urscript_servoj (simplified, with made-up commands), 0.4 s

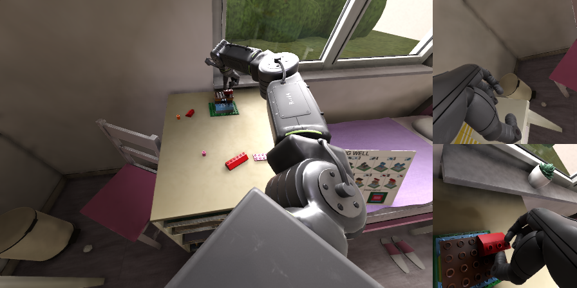R joints 108 54 -120 47 77 -77 78, 568 -607 931, -1 8 -100, 10 -99 -8, 10, tips 15 23 91, 14 56 92, 5 37 63, -8 34 55, -18 33 50. L joints -46 101 56 112 78 -67 41, 502 377 987, 0 -1 -100, -100 -10 1, 22, tips 14 -16 90, 13 -63 92, 5 -37 63, -8 -34 55, -18 -33 50. Torso joints 624. Base. Head -45 48. Camera 109 -56 1293, 47 -48 -74, -71 -71 0
right: servoj([1.8764, 0.9464, -2.1029, 0.8158, 1.3414, -1.3499, 1.3641])
right: rq_move(222)
right: set_thumb([0.015, 0.023, 0.091])
right: set_index([0.014, 0.056, 0.092])
right: set_middle([0.005, 0.037, 0.063])
right: set_ring([-0.008, 0.034, 0.055])
right: set_little([-0.018, 0.033, 0.050])
left: servoj([-0.8065, 1.7622, 0.9845, 1.9554, 1.3605, -1.1627, 0.7071])
left: rq_move(186)
left: set_thumb([0.014, -0.016, 0.090])
left: set_index([0.013, -0.063, 0.092])
left: set_middle([0.005, -0.037, 0.063])
left: set_ring([-0.008, -0.034, 0.055])
left: set_little([-0.018, -0.033, 0.050])
set_torso([0.624])
set_base([0.000, 0.000, 0.0000])
set_head([-0.7878, 0.8298])

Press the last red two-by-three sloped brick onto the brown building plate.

right: servoj([1.9085, 0.9405, -2.0714, 0.9831, 1.2993, -1.3104, 1.2995])
right: rq_move(205)
right: set_thumb([0.015, 0.019, 0.091])
right: set_index([0.014, 0.059, 0.092])
right: set_middle([0.005, 0.037, 0.062])
right: set_ring([-0.009, 0.034, 0.055])
left: rq_move(184)
left: set_thumb([0.014, -0.015, 0.090])
left: set_middle([0.006, -0.037, 0.062])
left: set_little([-0.018, -0.033, 0.049])
set_base([0.000, 0.000, 0.0002])
set_head([-0.7867, 0.8297])
